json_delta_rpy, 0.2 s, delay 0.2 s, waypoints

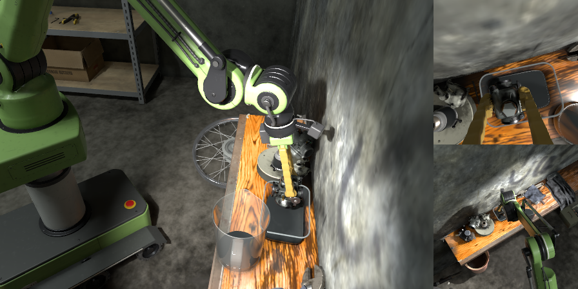R 466 -697 111, 18 -19 -97, -75 -66 -1, 42. Camera -10 -1048 691, 46 62 -63, 81 -59 0

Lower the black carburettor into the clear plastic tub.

{"arm": {"position": {"x": 0.0, "y": 0.1, "z": -37.6}, "rotation": {"roll": -0.1, "pitch": -0.4, "yaw": 0.0}, "grip": 0.29}}
